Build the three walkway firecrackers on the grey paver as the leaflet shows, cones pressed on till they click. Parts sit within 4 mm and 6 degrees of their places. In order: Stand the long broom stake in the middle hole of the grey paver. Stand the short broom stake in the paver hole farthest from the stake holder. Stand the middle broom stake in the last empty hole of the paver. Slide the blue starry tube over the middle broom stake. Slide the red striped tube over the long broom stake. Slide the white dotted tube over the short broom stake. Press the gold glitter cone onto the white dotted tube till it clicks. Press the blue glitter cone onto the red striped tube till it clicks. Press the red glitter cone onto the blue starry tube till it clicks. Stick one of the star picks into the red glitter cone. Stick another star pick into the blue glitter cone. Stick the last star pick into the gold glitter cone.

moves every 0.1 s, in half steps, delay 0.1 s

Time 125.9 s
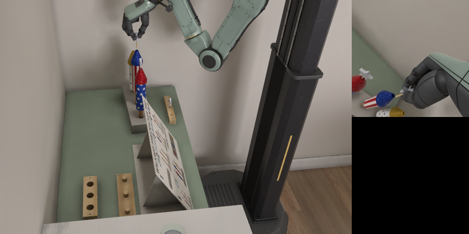C539 R468694628496598517403500476003t519543649i531565651m508567650r487551567e548703607

hold
hold
R502502500498504502500
R504502501497508506500
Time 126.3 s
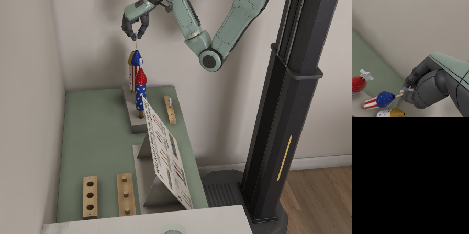C539 R468695628495599516402499478003t519543649i531565651m508567650r487551567e548703607

R504502501499510508500
R504504499499510506500
R502506498
R500508500
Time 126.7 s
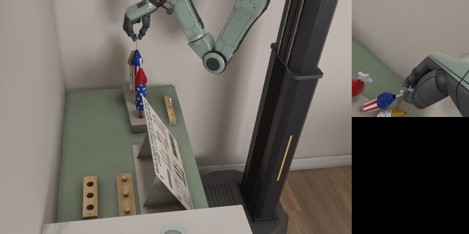C539 R468695628493599516401495484003t519543649i531565651m508567650r487551567e552705605

R500512500
R500514500
hold
hold
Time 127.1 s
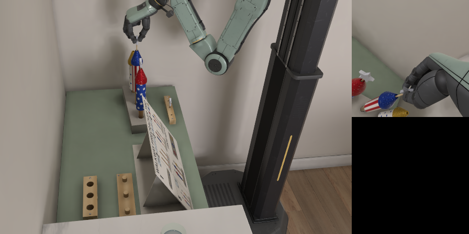C539 R468698628493599516401495483003t519543649i531565651m508567650r487551567e554705604

hold
R500510500500502500500
R500520500
R500520500500502502500
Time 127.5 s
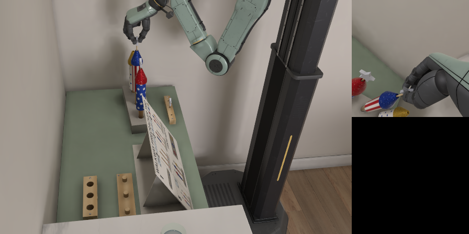C539 R468700628493599516401495484003t519543649i531565651m508567650r487551567e556706603

R500514500t502508498i499495498m500497499
R502510500500502500500t501503499i500498499m500499499
R502508500t500499500i500501500m500501500
hold
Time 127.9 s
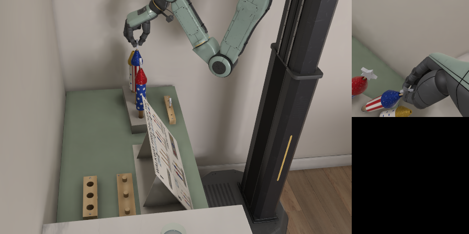C539 R469703628493599516401495486006t519542649i531566651m508568650r487551567e558706602

Rt500499500i500501500m500501500
Ri500501500m500501500
Rt500497500i500503500m500503500
Rt500494500i499508500m500506500r500499503
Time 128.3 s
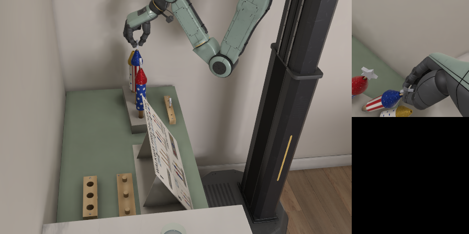C539 R469703628493599516401495486009t519540649i531567651m508569650r487551567e558706602

Rt500493500i500511500m500508500r500497507
Rt500497500i500508500m500505500r500497508
R500488500r500498507
R500470500r500500505
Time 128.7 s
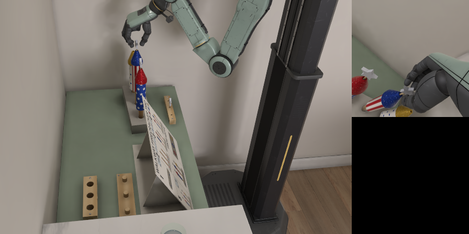C539 R469702628493599516401495486022t519535649i531577651m508576650r487548576e557706602

R500460500r500500504
R502462502i500499499
R514468513r500500501
R534476528502500500500
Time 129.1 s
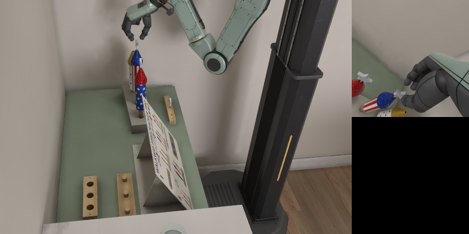C539 R471693630492598516401495485022t519535649i531576650m508576650r487548580e552704606

R554496540
R570524541
R573552533498500500500
R566576518494500497500
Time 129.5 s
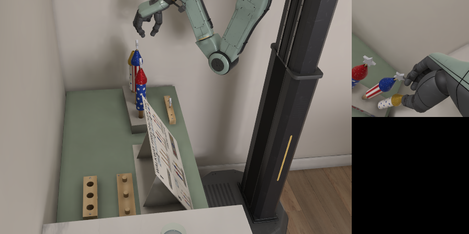C539 R485700638492599515401494485022t519535649i531576650m508576650r487548580e563707604

R555590502492498497500
R544596492492498497500
R539600489493500495500
R535600486491500494500
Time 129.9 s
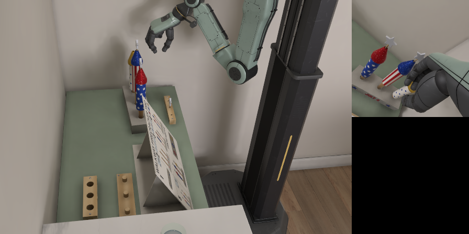C539 R494719637495599509401496485022t519535649i531576650m508576650r487548580e580709592

R533600486491498496500
R531602485492498497500
R531602487492498497500
R530602489492498497500
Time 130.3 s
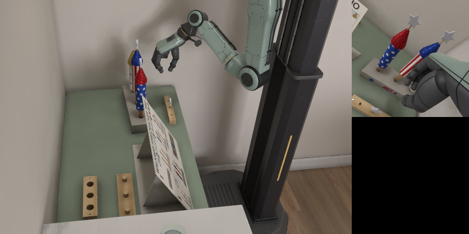C539 R502742633497600502401498483022t519535649i531576650m508576650r487548580e589708582

R526600492494500499500
R521596496496500499500
R517582497
R508558499
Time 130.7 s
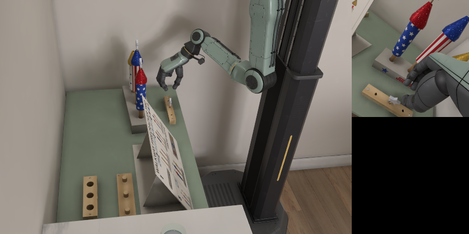C539 R506763632499600498401498483022t519535649i531576650m508576650r487548580e592707577

R502534500500500500500
R500512500
hold
hold
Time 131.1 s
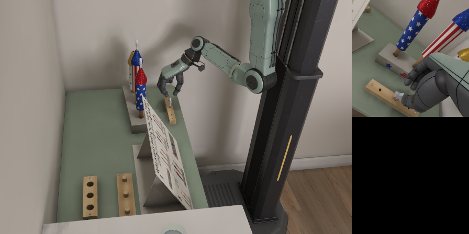C539 R507767632499600498401498483022t519535649i531576650m508576650r487548580e592707577

hold
R500512498
R500526498t500503500i500499500m500498500
R500538500t500506500i500496500m500495500
R500542500t500506500
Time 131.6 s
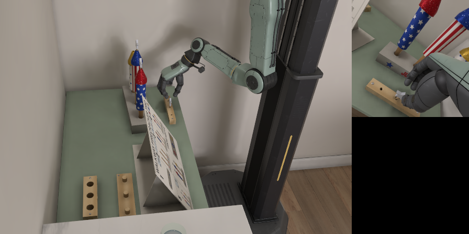C539 R507771632499600498401498483019t519537649i531576650m508575650r487548580e592708578

R500534500t500506500i500496500m500495500
R500522500t500506500i500496500m500495500
Rt500506500i500496500m500495500
R500502500t500506500i500495500m500495500
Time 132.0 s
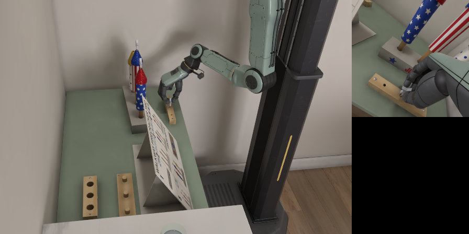C539 R507778632499600498401498483006t519544649i531570650m508569650r487548580e591708578

Rt500503499i500499500m500499499
Rt501507497i499499499m500498498r500500499
Rt501511495i499497498m500496497r500500496
Rt501511496i499495498m500495498
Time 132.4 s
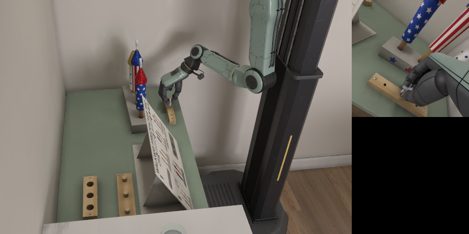C539 R507778632499600498401498483004t519546649i531570650m508568650r487548578e591708578

Rr500500496
Rr500500497
R500496500r500500497
R500484500r500501497
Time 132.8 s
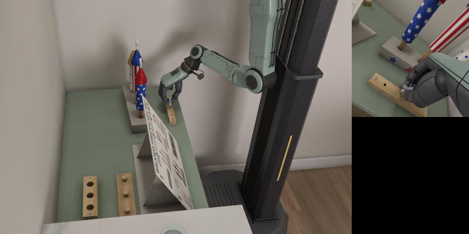C539 R507778632498600498401498483003t519546648i531569650m508568650r487548574e591708578

R500470500r500501497
R498464502
R495458507r500501497
R485444516
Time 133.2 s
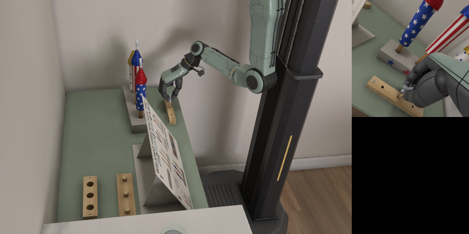C539 R507771632498600498401498483003t519546648i531569650m508568650r487549571e591708578

R476430522498500498500
R469416527r500502499
R465408528
R463406526500498500500
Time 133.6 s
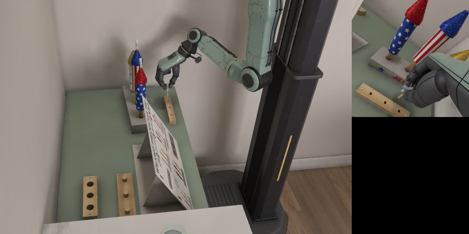C539 R500752638499600498401499483003t519546648i531569650m508568650r487552568e585709585

R461408526
R459408525
R455408525
R451412524500498500500
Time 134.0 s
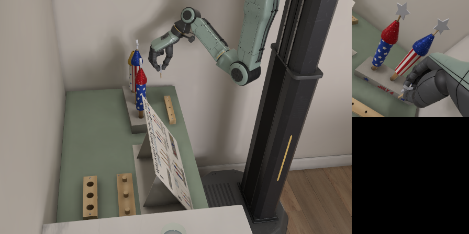C539 R491731643499600498402499482003t519546648i531569650m508568650r487552568e574709598

R445416525
R435424525500496500500
R427432524
R421446525500496500500
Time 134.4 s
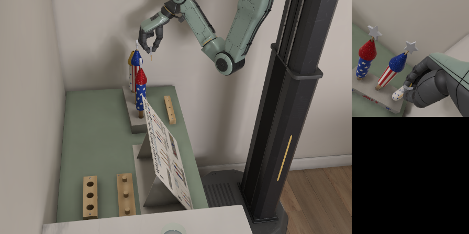C539 R477714649500600499402499480003t519546648i531569650m508568650r487552568e558705612

R421464523502494500500
R438482517502494500500
R457498511502496500500
R479502504m499494497
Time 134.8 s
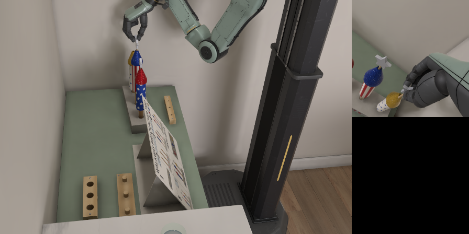C539 R463709652501600499403500476003t519546648i531569650m508568650r487552568e546699620

hold
R502500500
hold
hold
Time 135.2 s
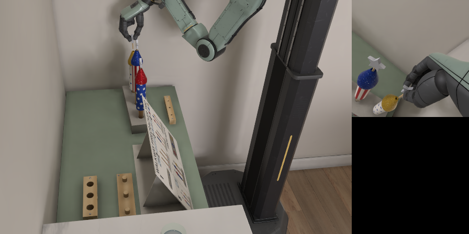C539 R462709653500600500403500476003t519546648i531569650m508568649r487552568e546699620

R504502501499498504500
R506504499499494508500
R508504499498492510500
R508504499499492508500
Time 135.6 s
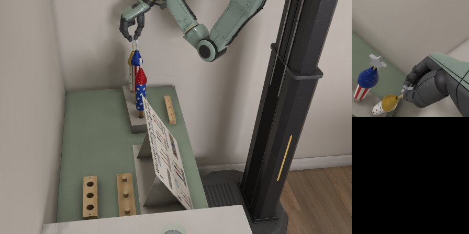C539 R462710653496600499404496473003t519546648i531569650m508568649r487552568e548700619

R504506499
R500510500498498502500
R500514500
R500514500
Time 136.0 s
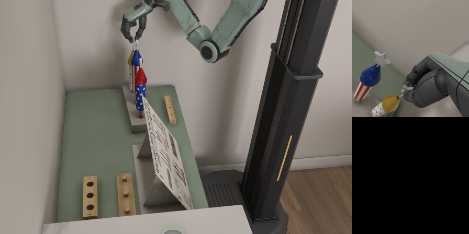C539 R463712653493600498405493470003t519546648i531569650m508568649r487552568e550701619

R500508500
hold
hold
R500510498
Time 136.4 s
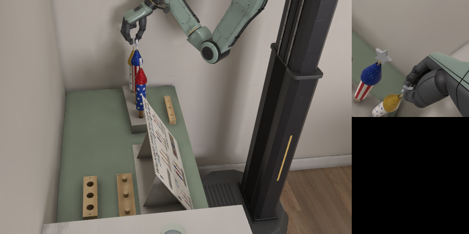C539 R463713653493600498405493470003t519546648i531569650m508568649r487552568e550701618

R500520498
R500518500500502500500
R500512500t501507498i499496499m500496499
R500510500t500502500i500499500m500499500
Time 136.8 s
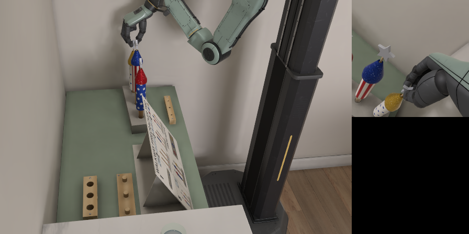C539 R463716653493600498405493471003t519546648i531569650m508568650r487552568e551702617

R500508500t500499500i500501500m500501500
hold
Ri500501500
Rt500499500i500501500m500501500
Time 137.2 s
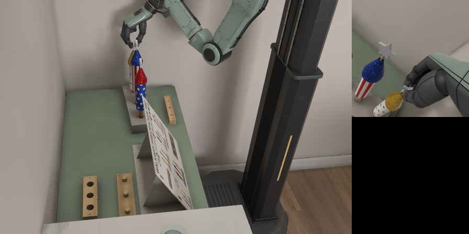C539 R463718653493600498405493471006t519544649i531571650m508569650r487552568e552702617

Rt500497500i500503500m500503500
Rt500491500i500507500m500507500r500499503
Rr500499506
R500498500t500495500i500503500r500499506
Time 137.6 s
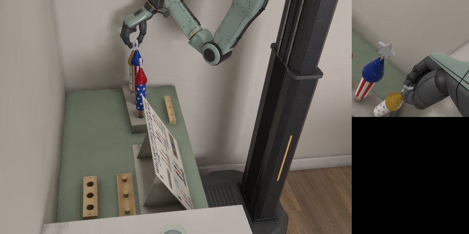C539 R463718653493600498405493471017t519539649i531575650m508574650r487551570e552702617

R500486500r500499506
R500470498m500501500r500498505
R502456498t500496500i500503500m500504500r500498505
R505446497t500493500i500507500m500508500
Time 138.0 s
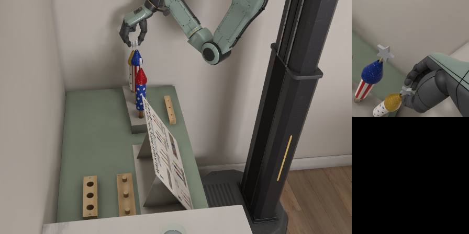C539 R463712652493600498405493471023t519535649i531578650m508577650r487549578e550701618

R522450492t500490500i500510500m500510500
R540464483500500498500t500489500i500511500m500511500
R542480483t500489500i500511500m500511500
R533490486t501491500i500508500m500509500
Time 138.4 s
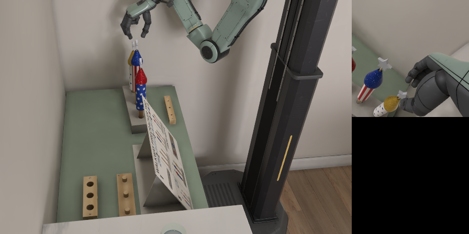C539 R469704650493600498405493471046t519524649i531589650m508589650r487548580e551701618

R517496493i500505500m500505500
hold
Rt500499500
hold
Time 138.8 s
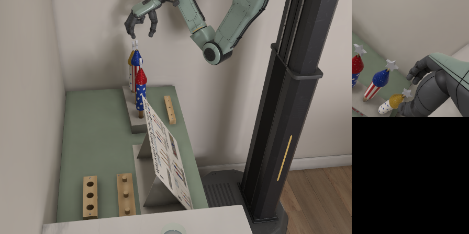C539 R472703649494600498405493471059t520517649i531596650m508596650r487548580e552702618

R500500498
hold
hold
hold
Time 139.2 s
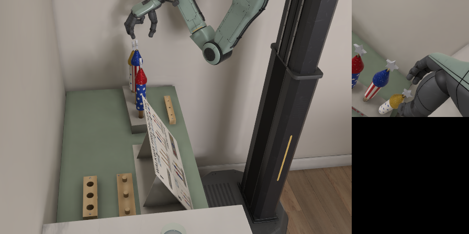C539 R472703649494600498405493471060t520517649i531596650m508596650r487548580e552702618

hold
hold
hold
hold
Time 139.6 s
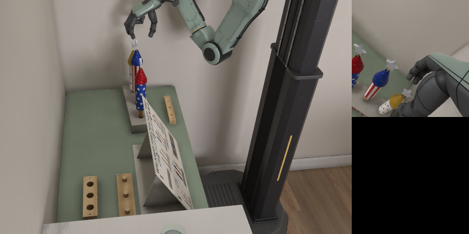C539 R472703649494600498405494471060t520517649i531596650m508596650r487548580e552702618

hold
hold
hold
hold
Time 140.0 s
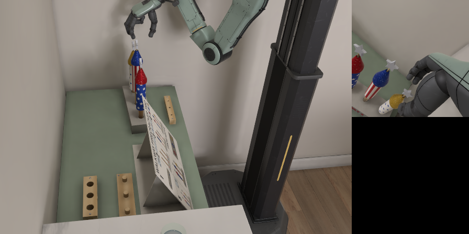C539 R472703649494600498405494471060t520517649i531596650m508596650r487548580e552702618

done
